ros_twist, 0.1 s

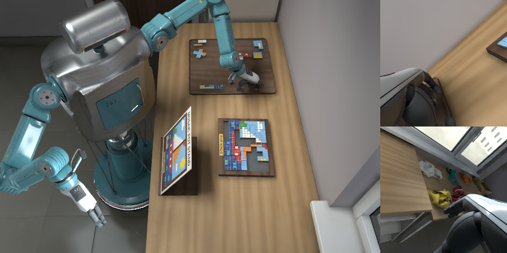R 474 -330 231, 0 0 -100, 100 0 0, 96, tips 15 -12 123, 21 106 124, 4 106 125. L 353 553 44, 1 0 -100, -60 -80 0, 31, tips 16 -15 108, 16 -79 109, 7 -43 74. Base. Camera 1015 -354 1299, -45 36 -82, 65 76 -2

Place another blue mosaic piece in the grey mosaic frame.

right_twist: {linear: {x: 0.000, y: 0.000, z: 0.000}, angular: {x: 0.00, y: 0.00, z: 0.00}}
right_gripper: {position: 0.096}
right_thumb: {thumb_x: 0.000, thumb_y: 0.000, thumb_z: 0.000}
right_index: {index_x: 0.000, index_y: 0.000, index_z: 0.000}
right_middle: {middle_x: 0.000, middle_y: 0.000, middle_z: 0.000}
left_twist: {linear: {x: -0.170, y: 0.215, z: 0.002}, angular: {x: 0.01, y: 0.01, z: 1.08}}
left_gripper: {position: 0.032}
left_thumb: {thumb_x: 0.000, thumb_y: 0.000, thumb_z: 0.000}
left_index: {index_x: 0.000, index_y: 0.000, index_z: 0.000}
left_middle: {middle_x: 0.000, middle_y: 0.000, middle_z: 0.000}
cmd_vel: {linear: {x: 0.000, y: 0.000}, angular: {z: 0.00}}
